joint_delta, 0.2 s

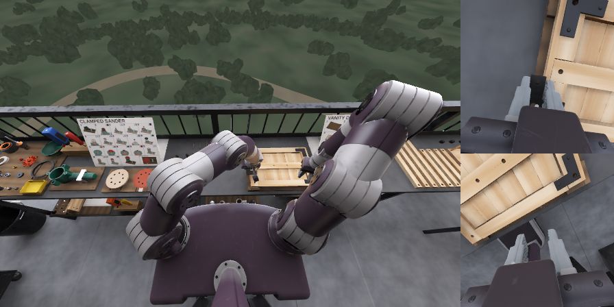R joints 36 23 19 124 0 13 -17, 301 -367 195, 1 -1 -100, -34 -94 0, 34. L joints -46 42 48 61 -32 21 75, 415 -118 77, 26 1 -97, -1 -100 -1, 23. Torso joints 788. Base. Camera 11 -4 870, 53 -1 -85, -3 -100 0

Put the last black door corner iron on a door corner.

R499500500500500500500500 L439494516494502513558477 B500500500
